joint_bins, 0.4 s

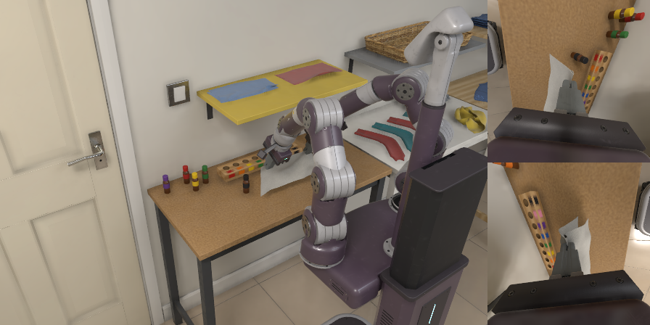R joints -19 -8 30 108 -20 25 -54, 449 -92 168, 47 1 -88, -88 1 -47, 2. L joints -19 -7 30 107 -21 25 -54, 451 88 168, 46 1 -89, 89 0 46, 2. Torso joints 578. Base. Camera -606 873 1027, 71 -45 -54, -55 -84 -2

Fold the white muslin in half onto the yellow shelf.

130 128 128 129 130 127 124 0 126 129 128 127 126 129 131 1 128 128 128 128
